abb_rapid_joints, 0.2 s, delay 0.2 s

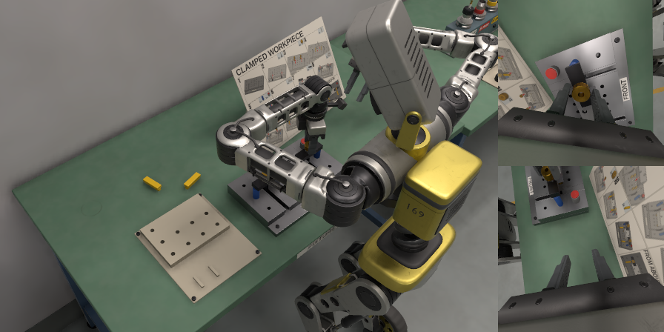R joints 103 84 -98 120 -63 75 -52, 351 -259 150, 4 50 -86, 100 -8 0, 41. L joints 91 13 -87 111 92 -93 -29, 324 -18 112, 0 0 -100, -80 60 -1, 39. Torso joints 407. Base. Camera -303 875 1185, 48 -48 -74, -71 -71 1
T_ROB_R: MoveAbsJ [103.1,84.2,-97.7,120.2,-62.8,74.7,-51.9], vmax, fine, tool0;
T_ROB_R: g_MoveTo 40.8;
T_ROB_L: MoveAbsJ [90.5,13.1,-86.5,111.2,91.5,-92.9,-28.9], vmax, fine, tool0;
T_ROB_L: g_MoveTo 39.1;
Set_torso [407.1];
Set_base [0.0,0.0,0.0];

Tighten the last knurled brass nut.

T_ROB_R: MoveAbsJ [103.0,84.2,-97.9,120.3,-62.9,74.4,-52.0], vmax, fine, tool0;
T_ROB_L: MoveAbsJ [90.5,12.9,-86.8,110.7,91.7,-93.0,22.0], vmax, fine, tool0;
Set_torso [408.9];
